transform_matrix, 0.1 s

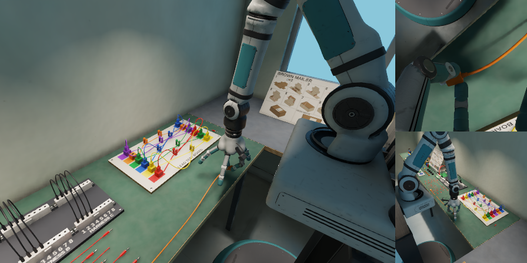R 337 -65 828, -7 1 -100, 98 -18 -7, 80, tips 0 -16 146, 112 -36 129, 68 93 131, -8 11 147, -96 -31 141. Base. Camera 162 532 1367, 41 -74 -54, -85 -52 7
matrix: 0.185 0.980 -0.070 0.337 0.983 -0.184 0.012 -0.065 -0.001 -0.071 -0.998 0.828; gripper: 0.080; thumb: 0.000 -0.016 0.146; index: 0.112 -0.036 0.129; middle: 0.068 0.093 0.131; ring: -0.008 0.011 0.147; little: -0.096 -0.031 0.141
base: 0.000 0.000 0.000

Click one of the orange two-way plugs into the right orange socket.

matrix: 0.162 0.985 -0.059 0.334 0.987 -0.162 0.009 -0.107 -0.001 -0.060 -0.998 0.835; gripper: 0.065; thumb: 0.000 -0.012 0.144; index: 0.111 -0.036 0.130; middle: 0.069 0.095 0.129; ring: -0.005 0.005 0.144; little: -0.095 -0.031 0.141
